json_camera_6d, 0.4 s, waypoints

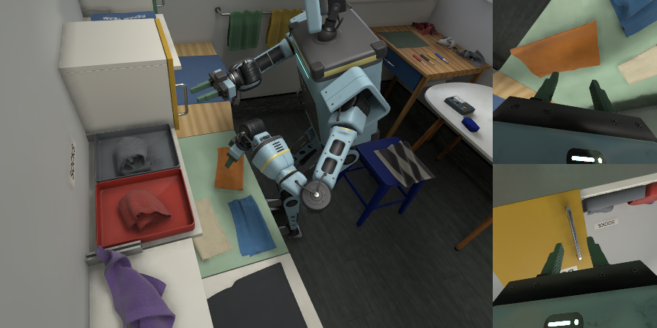R -167 -236 1002, -86 43 -27, 51 68 -53, 45. L -54 -17 1181, -36 48 80, -52 61 -60, 60. Base. Camera 1012, 10 -65 -75
{"right": {"position": [-0.167, -0.236, 1.002], "rotation": [0.047, 0.590, 0.806, 0.507, 0.681, -0.529], "gripper": 0.045}, "left": {"position": [-0.054, -0.017, 1.181], "rotation": [0.774, 0.632, -0.034, -0.524, 0.609, -0.596], "gripper": 0.060}, "base": [0.000, 0.000, 0.000]}

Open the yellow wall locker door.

{"right": {"position": [-0.197, -0.221, 0.994], "rotation": [0.048, 0.590, 0.806, 0.508, 0.681, -0.528], "gripper": 0.032}, "left": {"position": [-0.054, -0.016, 1.181], "rotation": [0.774, 0.632, -0.034, -0.524, 0.609, -0.596], "gripper": 0.060}, "base": [0.000, 0.000, 0.000]}
